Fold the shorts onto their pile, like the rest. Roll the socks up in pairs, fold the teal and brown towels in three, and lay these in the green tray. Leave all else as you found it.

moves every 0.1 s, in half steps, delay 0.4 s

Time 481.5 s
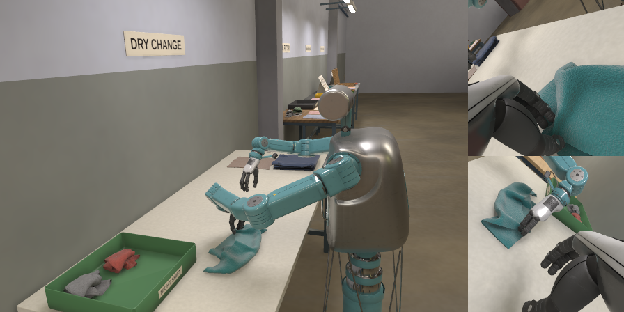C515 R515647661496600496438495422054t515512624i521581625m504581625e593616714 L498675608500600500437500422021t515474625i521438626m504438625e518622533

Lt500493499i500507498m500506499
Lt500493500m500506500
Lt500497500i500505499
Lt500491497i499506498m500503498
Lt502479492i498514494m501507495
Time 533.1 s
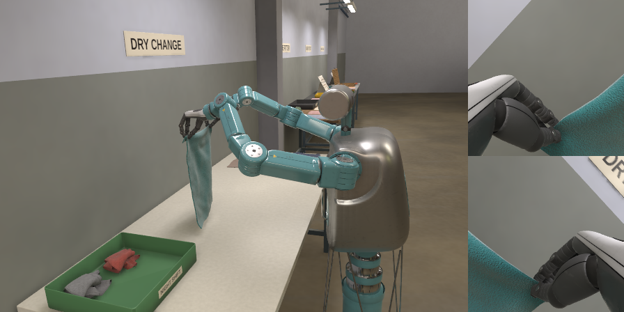C515 R470570668458589515416455529001t516536624i520551626m506551626e569569687 L451570616457589516583546469001t514466625i521450625m501449626e514579544

hold
hold
hold
hold
hold
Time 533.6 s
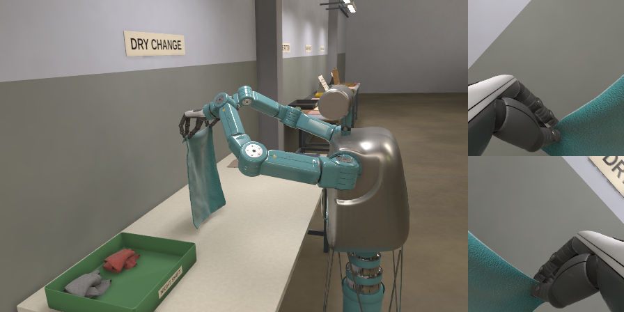C515 R470570668458589515416455529001t516536624i520551626m506551626e569569687 L451570616457589516583546469001t514466625i521450625m501449626e514579544

hold
hold
hold
hold
hold
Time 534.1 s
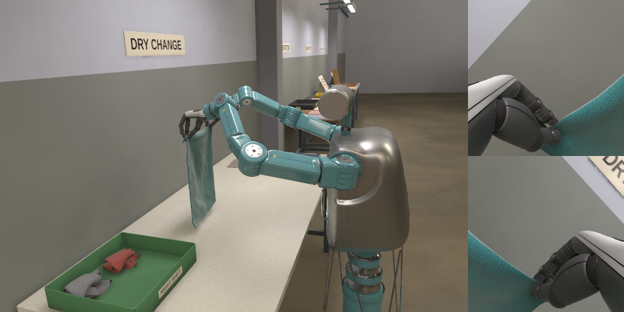C515 R470570668458589515416455529001t516536624i520551626m506551626e569569687 L451570616457589516583546469001t514466625i521450625m501449626e514579544

hold
hold
hold
hold
hold
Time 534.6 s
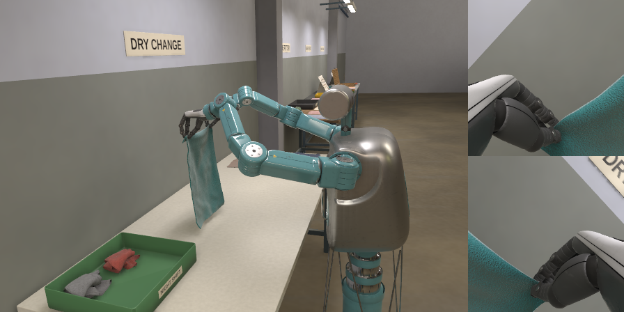C515 R470570668458589515416455529001t516536624i520551626m506551626e569569687 L451570616457589516583546469001t514466625i521450625m501449626e514579544

hold
hold
hold
hold
hold
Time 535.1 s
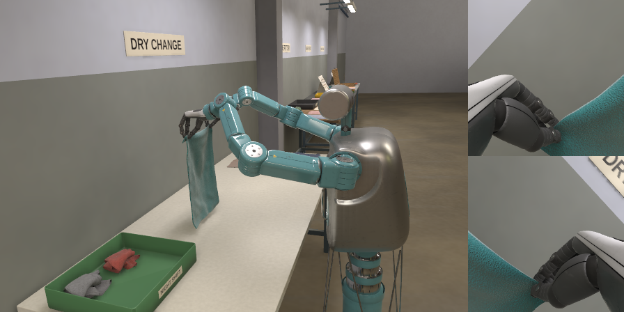C515 R470570668458589515416455529001t516536624i520551626m506551626e569569687 L451570616457589516583546469001t514466625i521450625m501449626e514579544

hold
hold
hold
hold
hold
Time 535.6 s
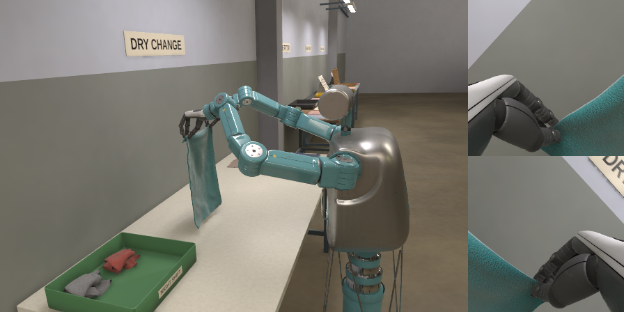C515 R470570668458589515416455529001t516536624i520551626m506551626e569569687 L451570616457589516583546469001t514466625i521450625m501449626e514579544

hold
hold
hold
hold
hold
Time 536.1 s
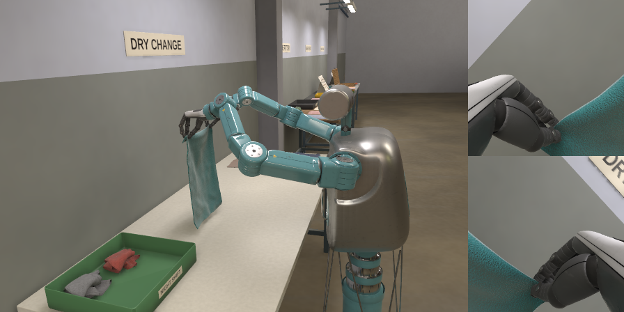C515 R470570668458589515416455529001t516536624i520551626m506551626e569569687 L451570616457589516583546469001t514466625i521450625m501449626e514579544

hold
hold
hold
hold
hold
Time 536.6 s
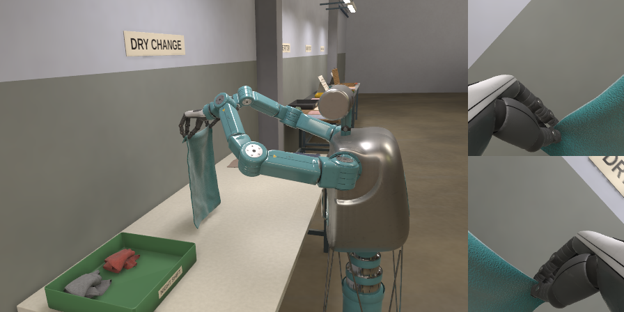C515 R470570668458589515416455529001t516536624i520551626m506551626e569569687 L451570616457589516583546469001t514466625i521450625m501449626e514579544

hold
hold
hold
hold
hold
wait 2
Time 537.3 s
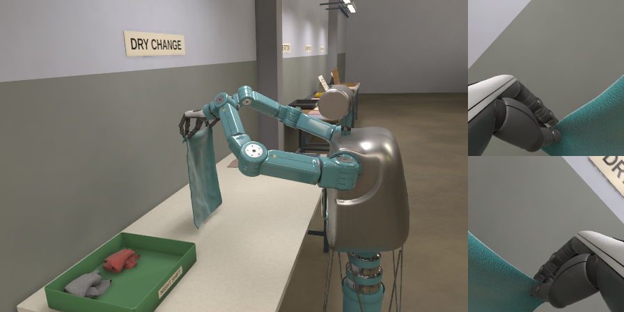C515 R470570668458589515416455529001t516536624i520551626m506551626e569569687 L451570616457589516583546469001t514466625i521450625m501449626e514579544

hold
hold
hold
hold
hold
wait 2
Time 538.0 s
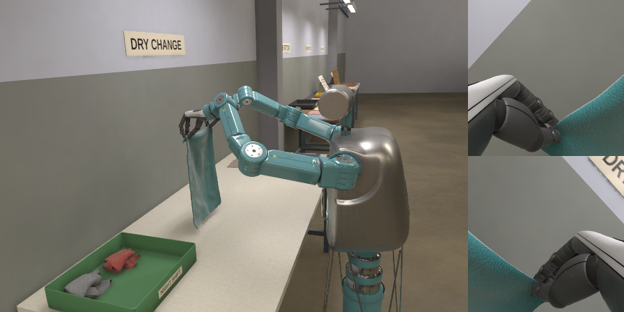C515 R470570668458589515416455529001t516536624i520551626m506551626e569569687 L451570616457589516583546469001t514466625i521450625m501449626e514579544

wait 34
Lt504467486
hold
hold
Lm504511494
hold
Lm502512494
hold
hold
hold
hold
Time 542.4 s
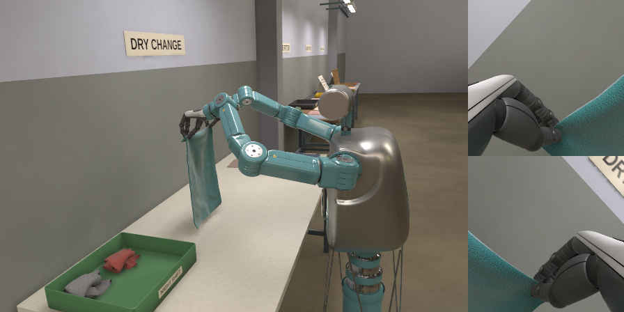C515 R470570668458589515416455529001t516536624i520551626m506551626e569569687 L451570616457589516583546469001t516465625i521450626m508449626e514579544

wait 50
R507514497 L507516497
R516530494500502500500 L515532496
R525536493 L523538491498500499500
R531532490 L531532487
R542526485498502499500 L543526483499500497500
R552522480498502496500 L552522480498500496500e500508468
R556520478497500493500 L558520479497500493500
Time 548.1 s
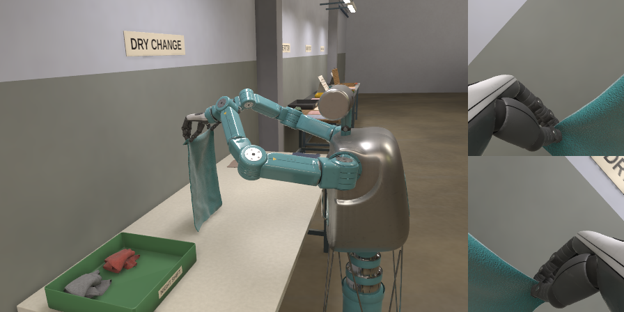C515 R472574667458589516416455530001t516536624i520551626m506551626e569571689 L453574616457589516583546469001t516466625i521450625m509449626e514582543

R556520478497500493500e519496522 L558520479497500493500
R555524480497500493500e517500521 L554524481497500493500
R551528482497500491500e512508518 L550530481497500491500
R546532483497500491500e508508513 L546532483497500491500
R540532484498500492500 L541530487497500491500
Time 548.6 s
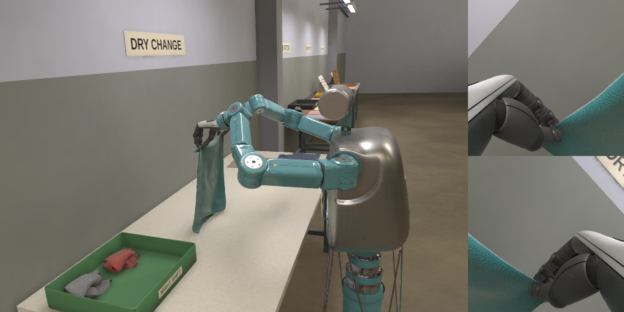C515 R485581662460590515415457531001t516535625i520551626m506551626e573574696 L466581611460590515585543468001t516466625i521450625m509449626e513586534

R533530487497500493500t503530487 L535528488497500493500
R527526489497500493500 L527524489497500493500
R516514494 L516516494
hold
R500500500
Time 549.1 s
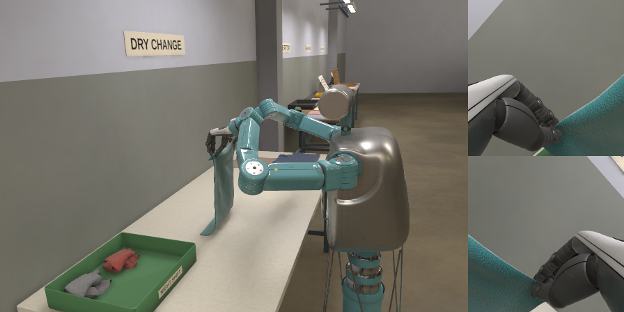C515 R497588657466593513413463532001t516535625i520551626m506551626e576575701 L478589606466593513587536467001t516466625i521450625m509450626e514590529

hold
hold
R500500500
hold
hold
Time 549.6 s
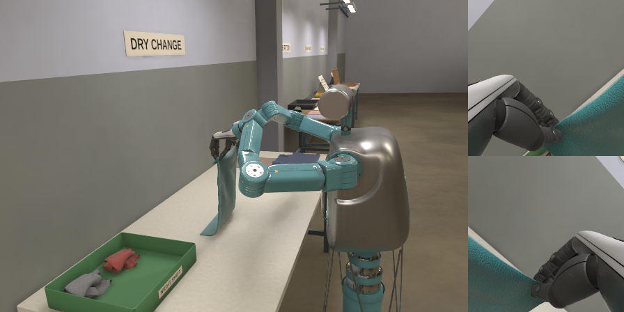C515 R500591656468594512412466532001t516535625i520551625m506551626e576577702 L481591605468594512588534467001t516466625i521450625m509450626e514591528

hold
hold
hold
hold
hold
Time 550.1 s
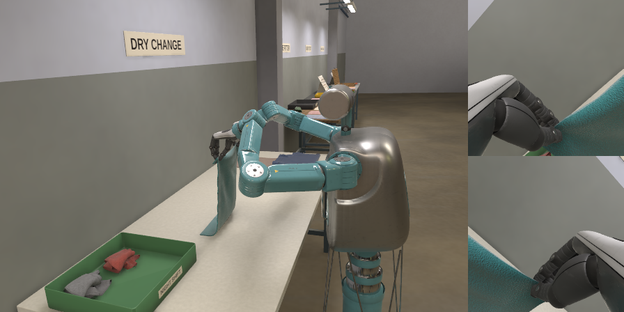C515 R500591656468594512412466532001t516535625i520551625m506551626e576577701 L481591605468594512588534467001t516466625i521450625m509450626e514591528

hold
hold
hold
hold
hold
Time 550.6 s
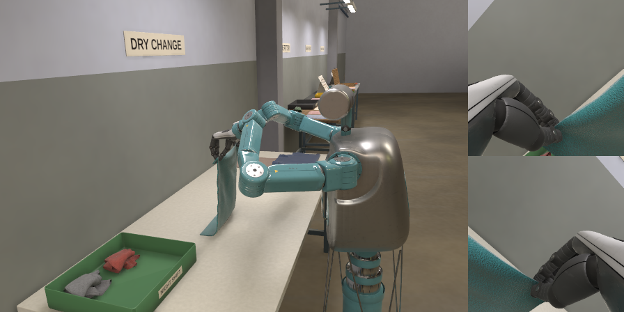C515 R500591656468594512412466532001t516535625i520551625m506551626e576577701 L481591605468594512588534467001t516466625i521450625m509450626e514591528

hold
hold
hold
hold
hold
hold
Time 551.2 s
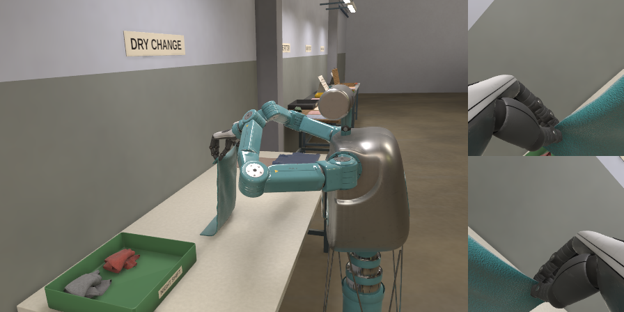C515 R500591656468594512412466532001t516535625i520551625m506551626e576577701 L481591605468594512588534467001t516466625i521450625m509450626e514591528

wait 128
R511512498498500496500 L509512497499500497500
R522526493497500493500 L522526493497498493500
R527536492497500491500 L528534490497498491500
R530540492498500489500 L531538490497500491500
R534542489496498488500 L535542488495500489500
R540546488495498487500 L540544488495498487500e501502484
R541548489495500487500 L542548488495498487500e504486476
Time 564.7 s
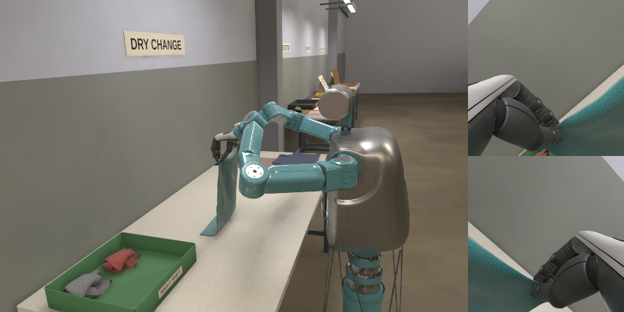C515 R502593656469595511411468533001t516535625i520551625m506551626e577578702 L483593605469595512589533467001t516466625i521450625m509449626e514592527

R542550488496500485500 L543550486495500487500e506480473
R543552486496500485500 L545550485494500484500e505490479
R546554486494500484500e504516508 L546552486495498482500e504492483
R547554488494500484500 L548554487494498484500e502502489
R548552487494498484500 L549554485494500484500e504502491
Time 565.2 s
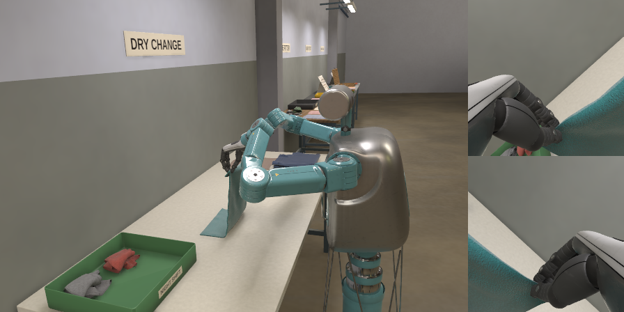C515 R512606653480598507408479533001t516535625i520551625m506551626e577583705 L494606601480598507592522467001t516466625i521451625m509449626e514594524

R546552486494498484500 L549554485494500484500e503498488
R546552486494500484500 L546552486494500484500e503504492
R545554487496500485500e504508505 L545552487494500484500e501516498
R542552488496500485500e505502506 L543552486496500485500
R540550488496500485500e504510505 L541550487495500487500
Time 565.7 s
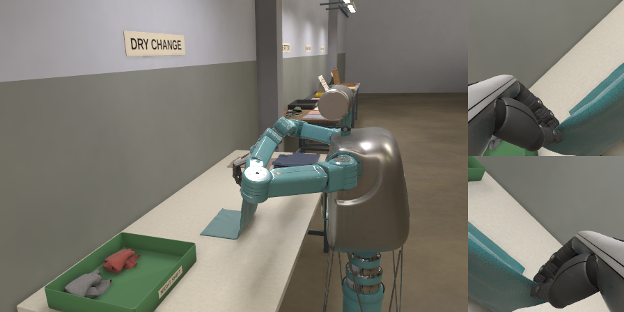C515 R524618650492600503406492533001t516535625i520551625m505551626e579588707 L505618597492600503594509467001t516466625i521451625m509450626e515593519

R538548487496500488500 L540548488496498488500
R535544488495500489500 L538544490496500488500
R534540489495500489500 L534542489496500488500
R530536492497498491500 L528536490497500491500
R525532493498500492500 L525530493497500493500
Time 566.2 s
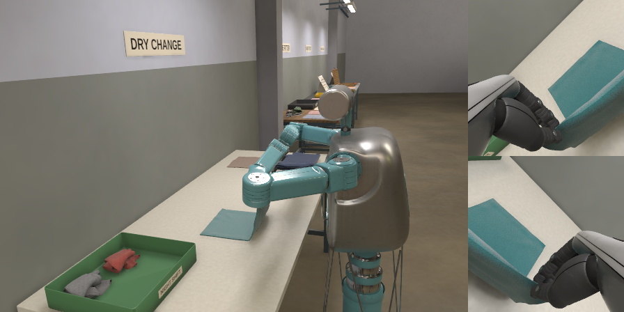C515 R537634645507600498406508533001t516535625i520550625m505551626e580592708 L519634593506600497594493467001t516466625i521451625m509450626e516597518

R513520495499500494500 L513518495498500496500
R504506498
L500500500
hold
hold
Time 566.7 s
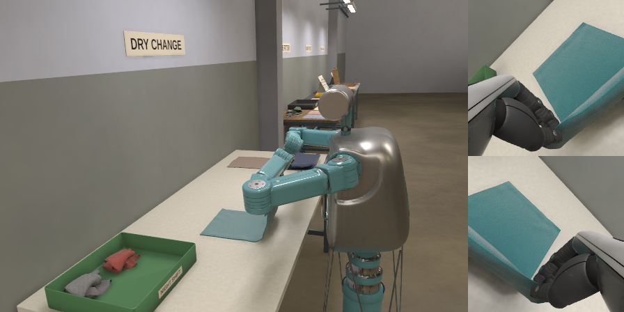C515 R546644643516599495407517532001t516535625i520550625m505551626e580598708 L528644590515599495593484468001t516466626i521451625m508450626e516603518

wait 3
R500512500501500503500 L499512502501500503500
R499524502503500507500 L499526502504500505500
R497532501503500509500 L499532502504502508500
R493532500503500509500 L493532503503502509500
R488532504504500512500 L487532505504500512500
